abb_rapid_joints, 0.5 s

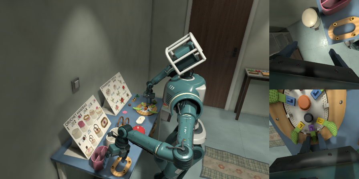R joints 74 95 -117 103 -101 48 -63, 262 -514 25, 0 -1 -100, 97 -25 0, 26. L joints 32 79 -37 115 -116 80 -15, 426 417 189, 28 13 -95, -70 -65 -30, 110. Torso joints 417. Base. Camera 256 1146 1003, 8 -89 -45, -100 -10 2
T_ROB_R: MoveAbsJ [74.1,94.7,-116.9,103.2,-100.7,48.2,-63.2], vmax, fine, tool0;
T_ROB_R: g_MoveTo 25.8;
T_ROB_L: MoveAbsJ [31.7,78.7,-36.5,115.4,-115.7,80.4,-15.2], vmax, fine, tool0;
T_ROB_L: g_MoveTo 110.0;
Set_torso [417.2];
Set_base [0.0,0.0,0.0];

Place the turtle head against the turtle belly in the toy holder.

T_ROB_R: MoveAbsJ [78.3,101.4,-112.3,109.1,-101.2,57.2,-57.1], vmax, fine, tool0;
T_ROB_L: MoveAbsJ [31.4,78.6,-36.4,115.3,-115.9,80.4,-15.2], vmax, fine, tool0;
Set_torso [418.2];
